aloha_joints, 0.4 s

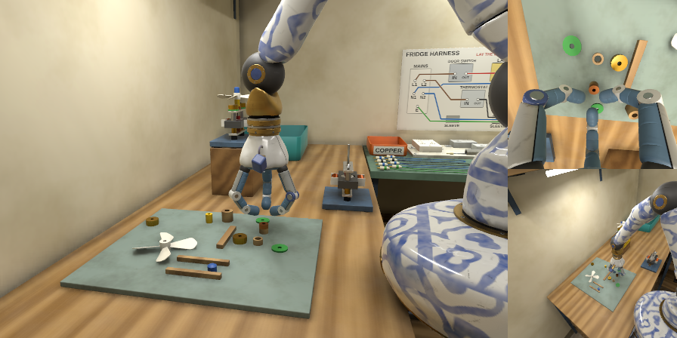R joints 17 27 11 121 -10 32 16, 443 -49 47, 0 0 -100, 97 -25 0, 24, tips 0 -20 132, 17 10 133, -17 10 132. Torso joints 491. Base. Camera 211 558 290, 37 -90 -24, -92 -38 -1
[0.297, 0.480, 0.200, 2.116, -0.182, 0.566, 0.284, 0.17, 0.000, -0.020, 0.132, 0.017, 0.010, 0.133, -0.017, 0.010, 0.132, 0.491, 0.000, 0.000, 0.000]

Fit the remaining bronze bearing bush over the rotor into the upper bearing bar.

[0.289, 0.504, 0.193, 2.123, -0.189, 0.524, 0.293, 0.17, 0.000, -0.020, 0.133, 0.017, 0.010, 0.133, -0.017, 0.010, 0.133, 0.491, 0.000, 0.000, 0.000]
